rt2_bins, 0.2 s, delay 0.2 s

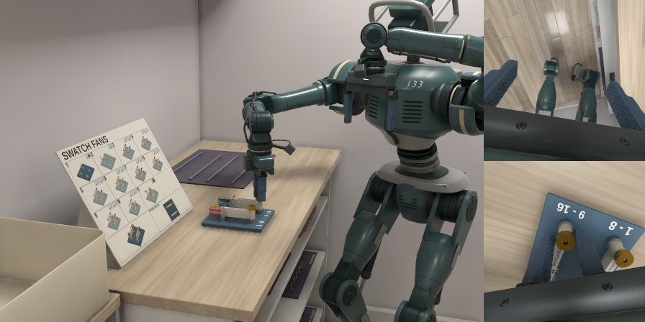R 535 -168 866, 0 0 -100, 50 87 0, 29. L 459 122 1107, 0 0 -100, 0 -100 0, 110. Base. Camera 1706 894 1399, -69 -67 -26, -70 72 0

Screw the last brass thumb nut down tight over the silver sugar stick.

0 128 128 128 128 128 128 255 128 128 128 128 128 128 0 128 128 128
